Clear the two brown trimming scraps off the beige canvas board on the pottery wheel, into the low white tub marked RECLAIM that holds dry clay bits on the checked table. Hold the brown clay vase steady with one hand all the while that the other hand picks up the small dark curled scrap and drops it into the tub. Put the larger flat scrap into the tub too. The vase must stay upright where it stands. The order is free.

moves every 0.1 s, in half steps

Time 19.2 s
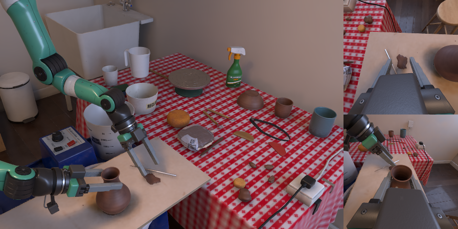C534 R463658402579541546550500414046e359608382 L486672425547583469438506421051e404605469

hold
hold
hold
L502512499502500508495
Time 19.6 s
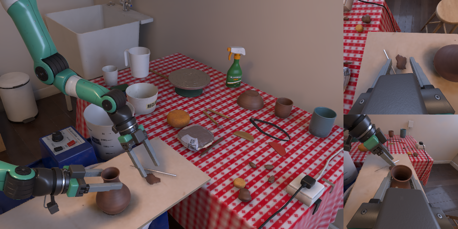C534 R463658402579541546550500414046e359608382 L486672425546583469438505422051e404605469

L503526498506500515500
L507536496510500522500
L507538496513502525500
L506534494513502525500
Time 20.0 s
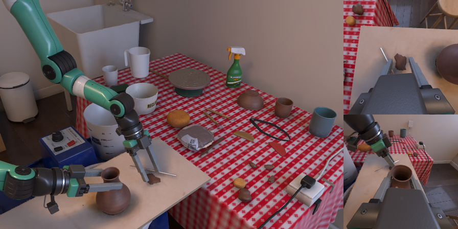C534 R463658402579541546550500414046e359608382 L487678424535590474437502423046e412602465

L504528495512502523500
L503522498511500519500
L503516498509500515500
hold
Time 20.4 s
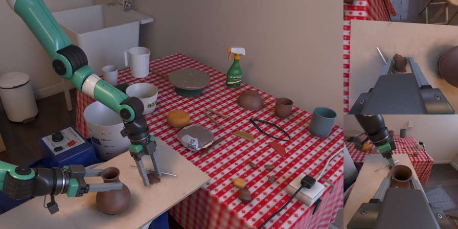C534 R463658402579541546550500414046e359608382 L487682424525595479436500423046e423595460

hold
hold
L500500500500500500460
L500500500500500500460
L500500500500500500460
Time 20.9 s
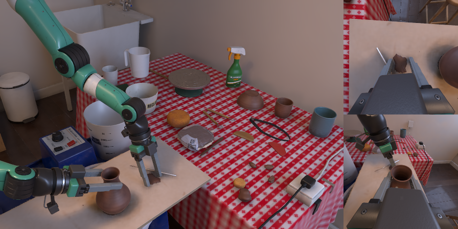C534 R463658402579541546550500414046e359608382 L487682423524595480436499423046e425593459

L500500500500500500460
hold
hold
hold
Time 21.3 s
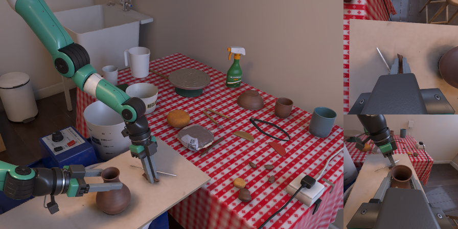C534 R463658402579541546550500414046e359608382 L487682423524595480436500423008e425593459

L498490501496500493500
L497480502492500486500
L494468506487498478500
L492460507485498471500
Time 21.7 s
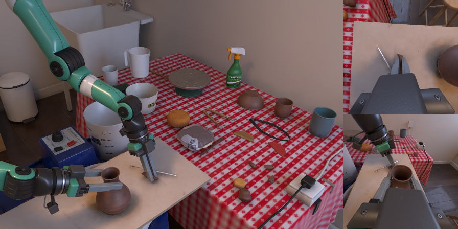C534 R463658402579541546550500414046e359608382 L487680424528593477436500423006e418598462

L492456507484498470500
L494460506485500471500
L497472502489500481500
L498484501494500490500
